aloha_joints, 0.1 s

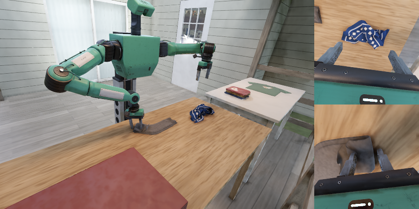R joints 72 56 -111 128 -127 64 -51, 395 -217 817, 10 9 -99, -72 -68 -14, 49. L joints 98 66 -90 122 -83 95 -124, 475 310 1091, -1 -1 -100, 0 100 -1, 110. Torso joints 681. Base. Camera 1084 -690 1391, -66 61 -44, 65 75 7
[1.716, 1.145, -1.571, 2.121, -1.444, 1.650, -2.161, 1.00, 1.257, 0.979, -1.933, 2.242, -2.223, 1.113, -0.887, 0.45, 0.681, 0.000, 0.000, 0.000]

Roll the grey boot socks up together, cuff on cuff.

[1.717, 1.145, -1.570, 2.121, -1.443, 1.651, -2.161, 1.00, 1.253, 0.966, -1.929, 2.230, -2.222, 1.111, -0.884, 0.31, 0.681, 0.000, 0.000, 0.000]
